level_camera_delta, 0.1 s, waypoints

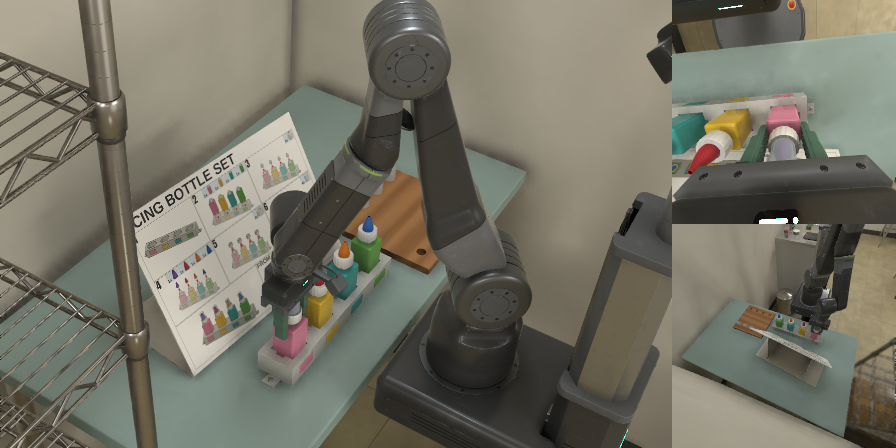R -6 1142 1064, 0 100 0, -53 0 -85, 44. Base. Camera 1242, 4 65 76, 100 -6 0

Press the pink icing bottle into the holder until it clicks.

R500506500500500500490 B500500500
